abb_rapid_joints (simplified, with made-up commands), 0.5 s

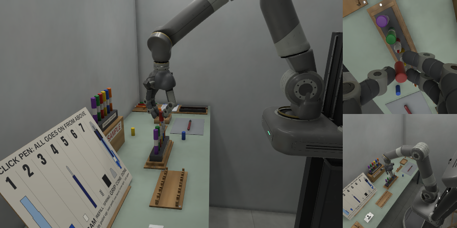R joints 3 18 1 110 -22 59 13, 561 -41 193, 3 -7 -100, 89 -46 6, 14, tips 0 -18 175, 30 12 177, 0 19 178, -30 96 176. Torso joints 777. Base. Camera 365 950 522, 15 -94 -32, -99 -15 -1
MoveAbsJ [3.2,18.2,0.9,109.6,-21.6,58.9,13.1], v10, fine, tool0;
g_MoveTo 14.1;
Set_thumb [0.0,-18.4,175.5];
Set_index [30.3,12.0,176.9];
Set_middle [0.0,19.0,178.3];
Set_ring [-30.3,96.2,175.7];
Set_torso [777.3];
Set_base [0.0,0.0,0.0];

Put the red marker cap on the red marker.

MoveAbsJ [1.4,20.6,1.3,109.9,-21.2,55.8,16.7], v60, fine, tool0;
g_MoveTo 0.0;
Set_thumb [0.0,-15.0,174.3];
Set_index [30.3,12.5,177.0];
Set_middle [0.0,13.2,176.3];
Set_ring [-30.3,102.2,172.4];
